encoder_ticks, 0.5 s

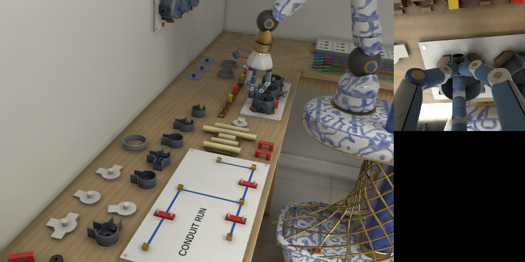R joints -21 10 -6 124 2 42 140, 415 100 72, 6 2 -100, -59 -81 -5, 3, tips 0 -9 146, 8 2 145, -10 5 147. Torso joints 490. Base. Camera 255 1476 655, 22 -84 -49, -96 -28 5
1804,2167,1977,3462,2069,2522,3641,3,0,-9,146,8,2,145,-10,5,147,490,0,0,2048

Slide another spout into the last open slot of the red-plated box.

1802,2147,1976,3450,2065,2555,3645,22,0,-18,147,17,9,146,-17,9,146,490,0,0,2048
